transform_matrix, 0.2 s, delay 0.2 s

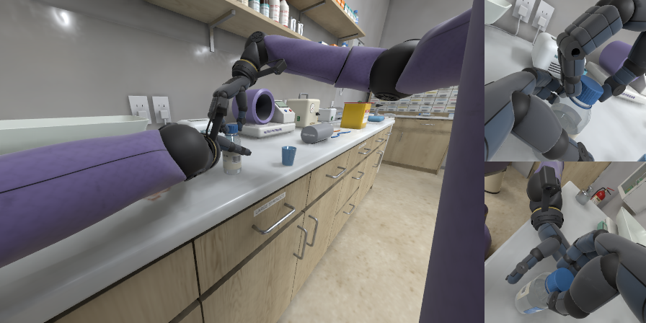R 544 -311 120, -1 1 -100, 9 100 1, 30, tips 17 17 105, 26 63 106, 7 63 106. L 541 -310 66, 3 -94 -35, -100 -3 0, 78, tips 17 6 105, 26 -87 107, 7 -87 107. Camera 237 -65 171, 69 -64 -34, -68 -74 0
right matrix: -0.996 0.087 -0.012 0.544 0.087 0.996 0.007 -0.311 0.013 0.006 -1.000 0.120; gripper: 0.030; thumb: 0.017 0.017 0.105; index: 0.026 0.063 0.106; middle: 0.007 0.063 0.106
left matrix: 0.006 -1.000 0.030 0.541 -0.348 -0.030 -0.937 -0.310 0.937 -0.005 -0.348 0.066; gripper: 0.078; thumb: 0.017 0.006 0.105; index: 0.026 -0.087 0.107; middle: 0.007 -0.087 0.107

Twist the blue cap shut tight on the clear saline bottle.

right matrix: -0.996 0.087 -0.012 0.543 0.087 0.996 0.008 -0.311 0.013 0.006 -1.000 0.119; gripper: 0.010; thumb: 0.019 0.040 0.099; index: 0.026 0.047 0.101; middle: 0.007 0.054 0.104
left matrix: 0.007 -1.000 0.029 0.538 -0.348 -0.030 -0.937 -0.310 0.938 -0.004 -0.348 0.066; gripper: 0.041; thumb: 0.017 -0.014 0.105; index: 0.026 -0.067 0.107; middle: 0.007 -0.067 0.107
